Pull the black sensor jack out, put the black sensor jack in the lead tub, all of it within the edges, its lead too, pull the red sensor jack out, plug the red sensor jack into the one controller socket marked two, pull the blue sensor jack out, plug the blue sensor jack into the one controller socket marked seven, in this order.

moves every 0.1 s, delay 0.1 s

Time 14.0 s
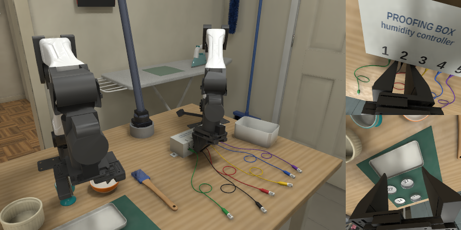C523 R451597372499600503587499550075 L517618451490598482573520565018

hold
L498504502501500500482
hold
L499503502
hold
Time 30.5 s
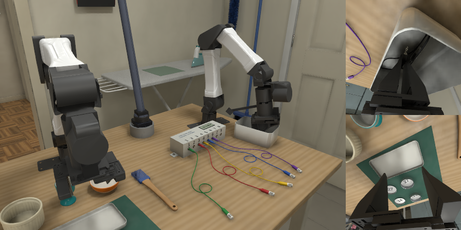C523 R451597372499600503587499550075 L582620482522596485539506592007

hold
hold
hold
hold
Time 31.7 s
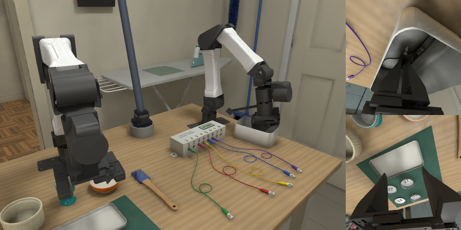C523 R451597372499600503587499550075 L582620482522596484539506592007

hold
hold
hold
hold
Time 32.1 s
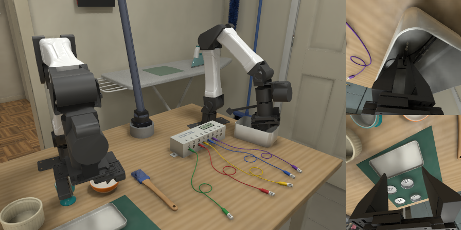C523 R451597372499600503587499550075 L582620482522596484539506592020

L498499503501500501500
L501485501500500499500
L501470500500501500500
L503457499499504500500
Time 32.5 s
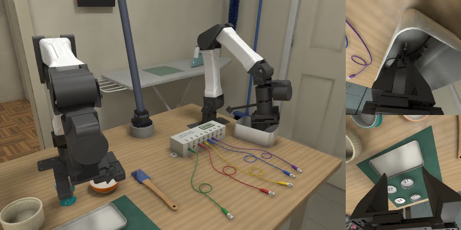C523 R451597372499600503587499550075 L581616482520597485539506592020

L498452495499509502500
L487454493501514506500
L471466488501514507500
L455483483500512507500
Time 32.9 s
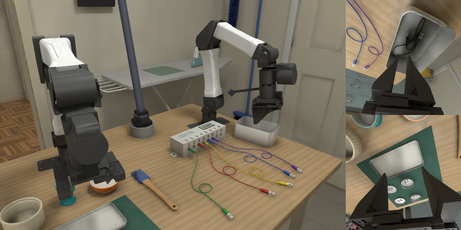C523 R451597372499600503587499550075 L576600479512598483552508585020

L446497480500510506500
L445501479499509505500
L446502477499509505500
L446502475500509505500
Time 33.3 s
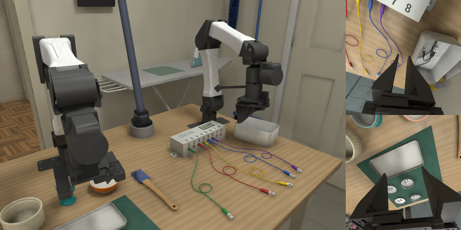C523 R451597372499600503587499550075 L556599470503598481561513578020

L445502473500510506500
L445501474500510506500
L447502476499509505500
L450506477499508505500
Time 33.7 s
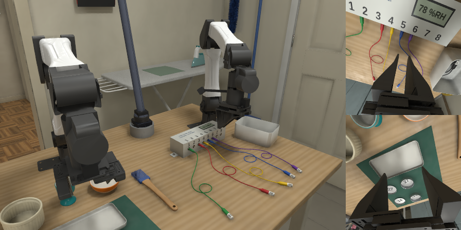C523 R451597372499600503587499550075 L535600460494598481569518570020

L458517483500507504500
L470529491501505503500
L482535498
L490535501502501500500
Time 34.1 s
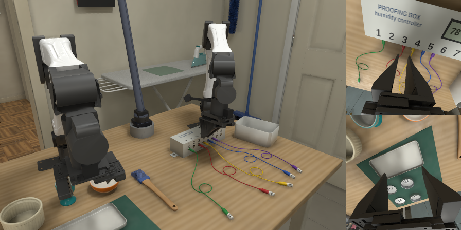C523 R451597372499600503587499550075 L523609455489598481573521565020

L495530501502500500500
L497525501
L498517502
hold
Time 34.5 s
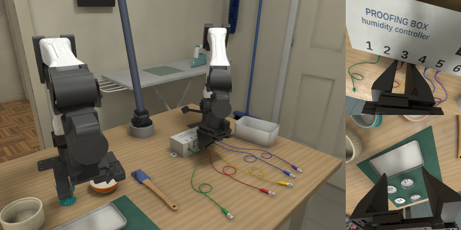C523 R451597372499600503587499550075 L521618455489598482573520565020

hold
hold
L499503502501500500480
hold
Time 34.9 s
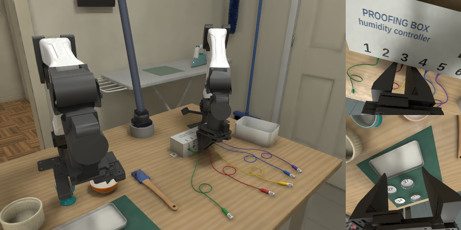C523 R451597372499600503587499550075 L521618455489598482573520565007

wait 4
L505499489496499498500
L511495477491497496500
L515492465487496494500
L520488454482495492500
L525484445478493490500
L529481437474492488500
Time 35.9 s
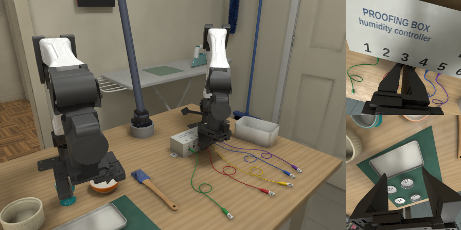C523 R451597372499600503587499550075 L524618453492598480573519566007

L529479434473491488500
L522480442
L505489473491498498500
L494499495503501502500
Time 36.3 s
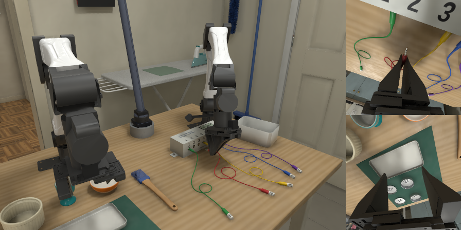C523 R451597372499600503587499550075 L530613439501592461571526565007

L489506505511503505500
L485509510515505507500
L482509512514505507500
L481508513511504506500
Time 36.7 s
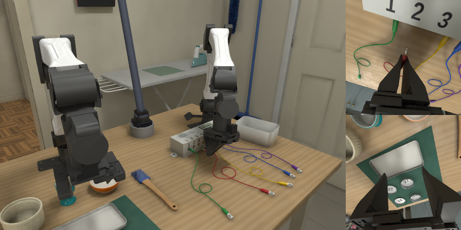C523 R451597372499600503587499550075 L524617443491597478572521566007

L484505512
L490502510501501501500
L493501510
L495501509
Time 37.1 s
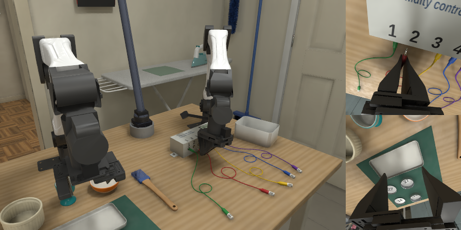C523 R451597372499600503587499550075 L520618446489598481573521565007

L497499505
hold
hold
hold
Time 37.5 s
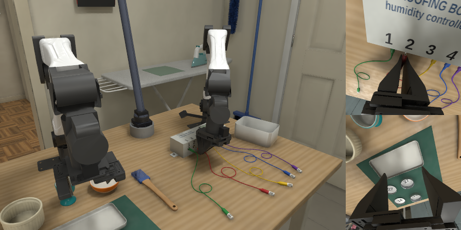C523 R451597372499600503587499550075 L519618447489598482573521565007

L499500502
L498500504
L498500504
L497499504
L496499505500500500500
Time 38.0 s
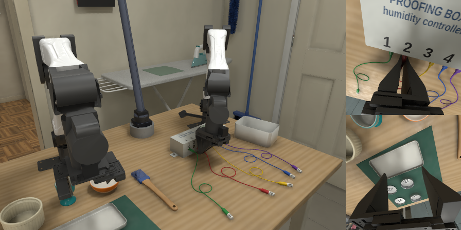C523 R451597372499600503587499550075 L519618448489598482573520565007

L495500507501501501500
L497500506
hold
hold
L492500517505502502500
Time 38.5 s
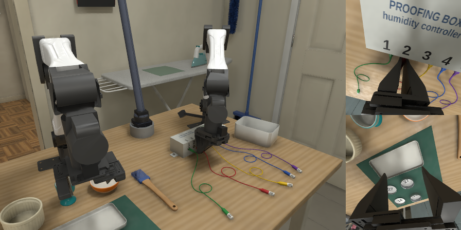C523 R451597372499600503587499550075 L518618449489598482573521565007

L486500529509503504500
L480501544515505507500
L475501559521506510500
L471500572528507512500
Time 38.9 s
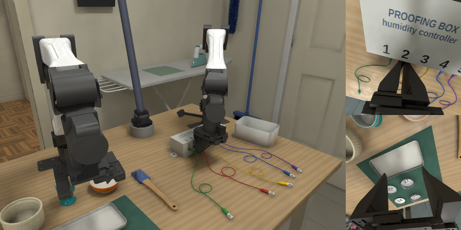C523 R451597372499600503587499550075 L516618450487598482574522564007

L468499587535508514500
L465497597539509516500
L466494603542508516500
L466494607544508516500
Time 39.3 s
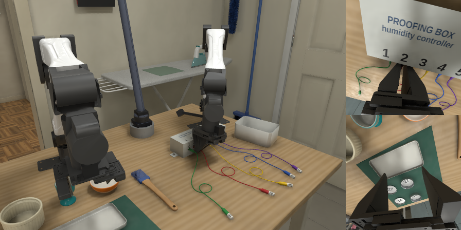C523 R451597372499600503587499550075 L514618452485597482574523563007

L467495605
L474498588538508513500
L481502567529506509500
L488503547521504506500
L494502526512502502500
L501500506504500499500
L508497489497498497500
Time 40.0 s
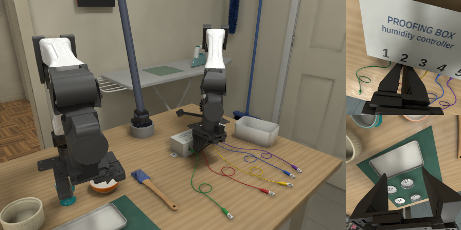C523 R451597372499600503587499550075 L517618450489597481573521565007

L508496487496497497500
hold
L504496488
hold
L504496489
L501497494498499499500
L499498499500500500511
L499498499
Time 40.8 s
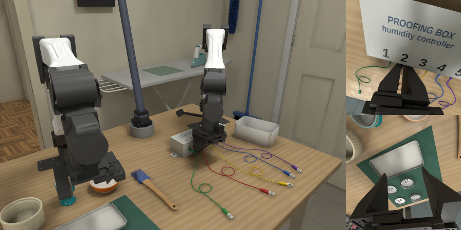C523 R451597372499600503587499550075 L516618451489598481573521565018

L500498499500500500500
L501498498
L500496498
L501489496498500500500
L504481496497499499500
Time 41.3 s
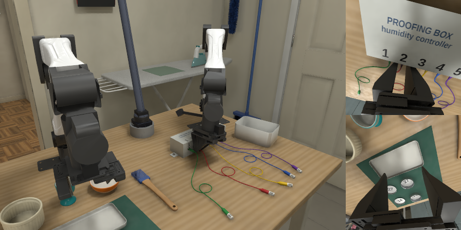C523 R451597372499600503587499550075 L517617451489598481573521565018

L508471498498500497500
L512468502501500494500
L515477506505499489500
L517490510508499485500
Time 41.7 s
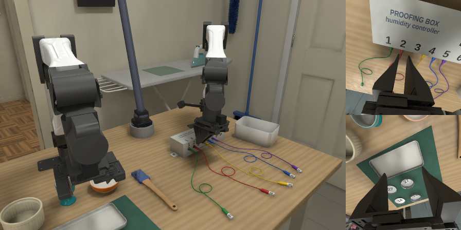C523 R451597372499600503587499550075 L521607453499599486574510566018

L519497511510499483500
L518500511510500483500
L518500511509500483500
L517501511508499484500
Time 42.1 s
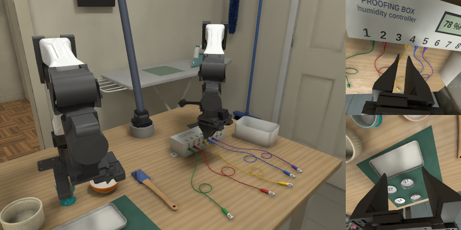C523 R451597372499600503587499550075 L528607458519598498574487566018

L514508509506499488500
L511513508504499493500
L507512506502500496500
hold
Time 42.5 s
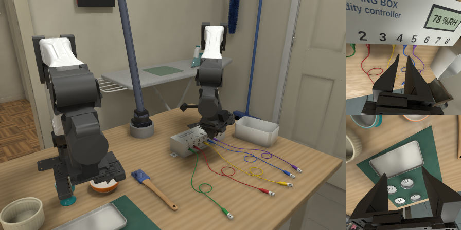C523 R451597372499600503587499550075 L532610461530595504571475565018

hold
hold
L499506505501500501500
L498510508501500503500
L499516510501500503500
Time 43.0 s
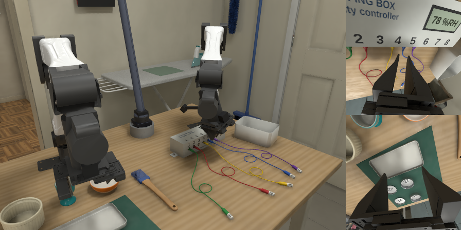C523 R451597372499600503587499550075 L532613462529596505572475565018

L501519508501500502500
L503518506501500501500
L504514504
L503510503
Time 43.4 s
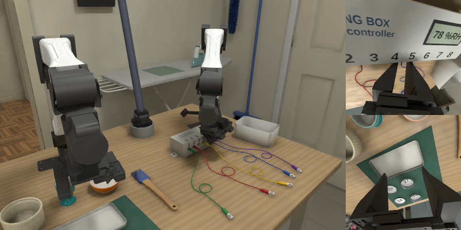C523 R451597372499600503587499550075 L532618464527596505572476565018

L502507503
hold
hold
L501503502502500500482
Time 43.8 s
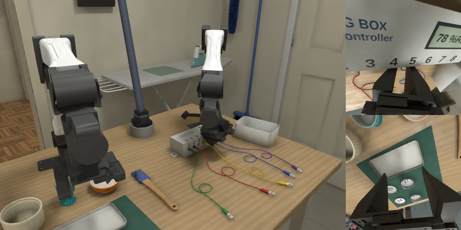C523 R451597372499600503587499550075 L533620464527596505572476565018

hold
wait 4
L505500490496500498500
L510498478491499496500
L514496468487499493500
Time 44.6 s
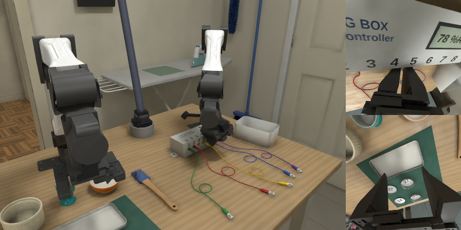C523 R451597372499600503587499550075 L533620464527596504572476566007

L518493458483498491500
L522491449479497490500
L525489442475497488500
L524488440474497488500
L515488454480498492500
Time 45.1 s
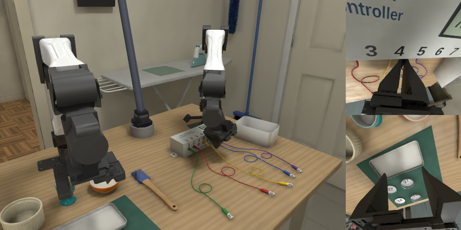C523 R451597372499600503587499550075 L539618453536593491568481571007

L508490481495500497500
L507492501507501501500
L509493511515502504500
L512495519518502505500
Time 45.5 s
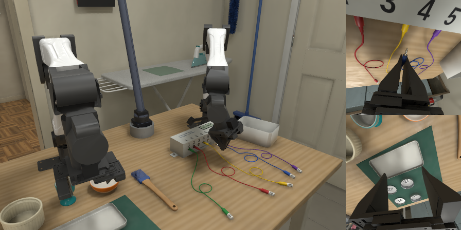C523 R451597372499600503587499550075 L542615452534594497569477568007

L517496529515501505500
L520498535509501503500
L515505532
L506512524
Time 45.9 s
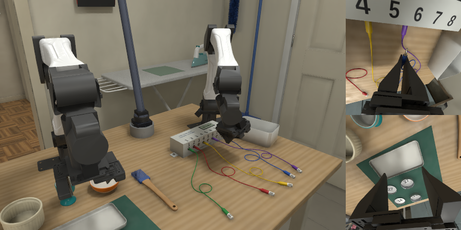C523 R451597372499600503587499550075 L548615463531595507571472565007

L499514516
L495511511
L494506508
L494502507
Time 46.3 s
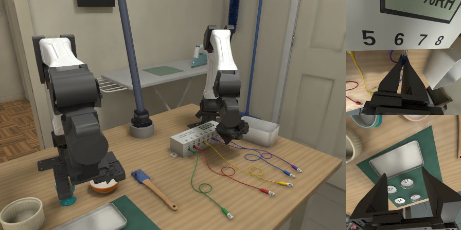C523 R451597372499600503587499550075 L546620468531595508571471564007

L495500505
hold
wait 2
L498500501
L497500502
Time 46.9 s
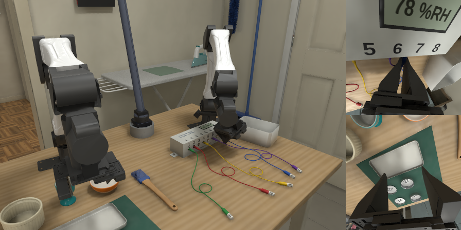C523 R451597372499600503587499550075 L546620469531595508571471564007

L496500503
L496500503
L496500503
L496500504500499501500
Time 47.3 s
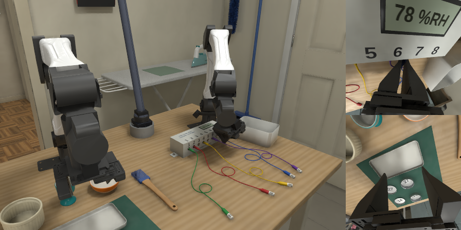C523 R451597372499600503587499550075 L545620470531595507571471564007

L496500506501499501500
L495500508502500501500
L496500507
hold
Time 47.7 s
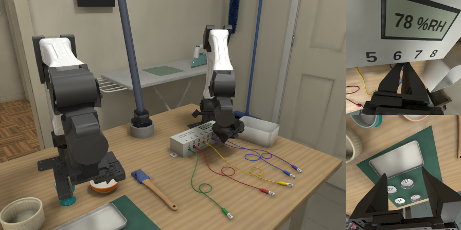C523 R451597372499600503587499550075 L544620471531595508571471564007

hold
L492499518506500503500
L487497530510500504500
L482496545516500507500
L478495560523500510500
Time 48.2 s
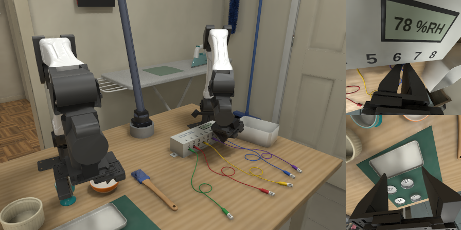C523 R451597372499600503587499550075 L543620472531595508571472565007

L475492572530500513500
L471488586537499515500
L468485596542498516500
L469481602545497517500
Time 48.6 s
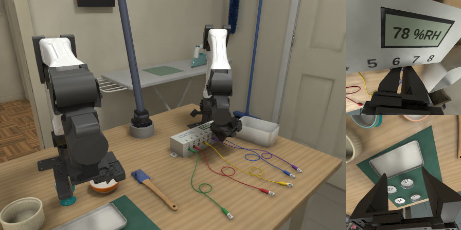C523 R451597372499600503587499550075 L540620473529595508572473564007

L469479604546497517500
L470479601
L476484585538497513500
L483490565530498509500
L490494547521499506500
L495497527513500503500
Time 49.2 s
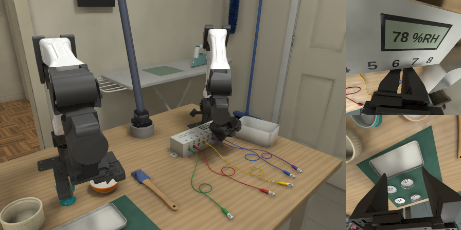C523 R451597372499600503587499550075 L542620472532595507571472565007

L501497508504500499500
L506496492497500496500
L506496489496500496500
L505496489496500497500
L504496489
hold
L504496490
L502497494498500499500
L500498499500500500510
L499498499
hold
